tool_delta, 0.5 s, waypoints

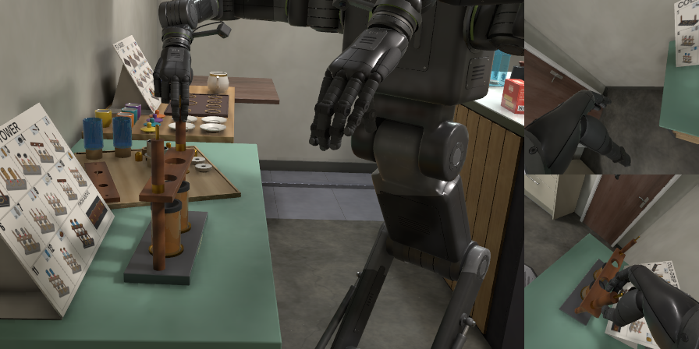R -161 271 1213, 0 100 1, 5 1 -100, 27, tips 15 26 124, 23 67 125, 6 68 125, -9 40 65, -21 39 59. L 121 183 754, 0 100 0, 69 0 72, 96, tips 15 12 123, 21 -106 124, 4 -106 125, -13 -107 122, -28 -104 102. Base. Camera 528, 1 31 95, 100 -4 0

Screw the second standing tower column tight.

R500501501500499392499t499500500i500500500m500500500r500500500l500500501 L500500500500500500500 B500500500
